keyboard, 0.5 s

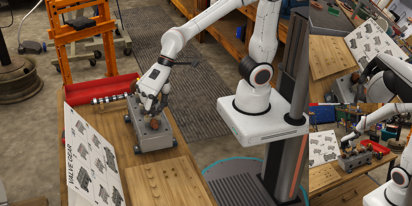R -32 803 1112, -1 100 1, -68 0 -73, 0, tips 24 53 155, 26 78 157, 10 63 90, -14 61 79, -31 60 72. Base. Camera 958, -3 56 83, 100 5 0

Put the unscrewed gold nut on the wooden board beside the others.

> r1 s2 q37
